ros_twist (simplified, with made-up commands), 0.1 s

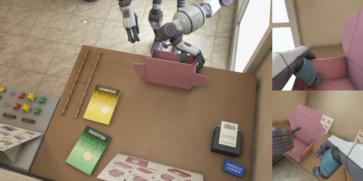R 609 -54 954, 5 25 -97, 98 19 10, 36, tips 22 30 153, 30 86 155, 6 86 155. L 678 279 834, 47 28 -84, 18 -96 -21, 32, tips 23 -33 152, 30 -84 154, 6 -85 154. Base. Camera 1433 285 2087, -39 -20 -90, -28 96 -8

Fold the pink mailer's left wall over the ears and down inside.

right_twist: {linear: {x: 0.000, y: 0.000, z: 0.000}, angular: {x: 0.00, y: 0.00, z: 0.00}}
right_gripper: {position: 0.036}
right_thumb: {thumb_x: 0.000, thumb_y: 0.000, thumb_z: 0.000}
right_index: {index_x: 0.000, index_y: 0.000, index_z: 0.000}
right_middle: {middle_x: 0.000, middle_y: 0.000, middle_z: 0.000}
left_twist: {linear: {x: 0.000, y: 0.000, z: 0.000}, angular: {x: 0.00, y: 0.00, z: 0.00}}
left_gripper: {position: 0.026}
left_thumb: {thumb_x: 0.000, thumb_y: 0.000, thumb_z: 0.000}
left_index: {index_x: 0.001, index_y: 0.020, index_z: -0.003}
left_middle: {middle_x: 0.000, middle_y: 0.000, middle_z: 0.000}
cmd_vel: {linear: {x: 0.000, y: 0.000}, angular: {z: 0.00}}
